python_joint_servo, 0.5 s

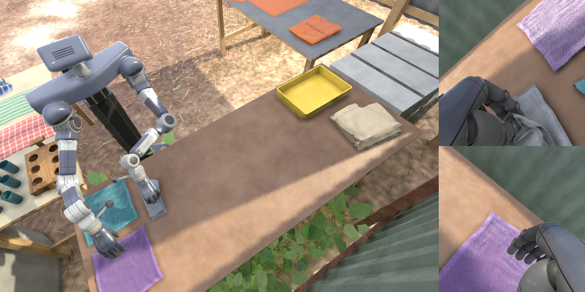R joints 39 67 -41 62 38 -78 11, 667 -366 942, 1 5 -100, 99 -16 0, 54, tips 15 12 125, 21 82 126, 4 82 126, -13 82 122, -27 84 109. L joints -13 62 -62 64 19 -75 55, 561 -155 856, 7 -1 -100, -97 24 -7, 0, tips 15 -51 120, 26 -58 125, 4 -60 125, -13 -54 121, -28 -55 110. Torso joints 521. Base. Camera 1164 -117 1959, -43 32 -84, 70 70 -9
right.servo_j([0.677, 1.170, -0.723, 1.077, 0.663, -1.364, 0.189])
right.gripper.move(0.054)
right.move_thumb(0.015, 0.012, 0.125)
right.move_index(0.021, 0.082, 0.126)
right.move_middle(0.004, 0.082, 0.126)
right.move_ring(-0.013, 0.082, 0.122)
right.move_little(-0.027, 0.084, 0.109)
left.servo_j([-0.231, 1.084, -1.079, 1.123, 0.336, -1.310, 0.952])
left.gripper.move(0.000)
left.move_thumb(0.015, -0.051, 0.120)
left.move_index(0.026, -0.058, 0.125)
left.move_middle(0.004, -0.060, 0.125)
left.move_ring(-0.013, -0.054, 0.121)
left.move_little(-0.028, -0.055, 0.110)
torso.move(0.521)
base.move(0.000, 0.000, 0.000)

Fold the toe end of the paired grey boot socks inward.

right.gripper.move(0.055)
right.move_index(0.021, 0.081, 0.126)
right.move_little(-0.028, 0.083, 0.109)
left.servo_j([-0.241, 1.083, -1.078, 1.100, 0.330, -1.292, 0.954])
left.move_thumb(0.020, -0.075, 0.105)
left.move_index(0.020, -0.037, 0.116)
left.move_middle(0.005, -0.050, 0.121)
left.move_little(-0.028, -0.056, 0.110)
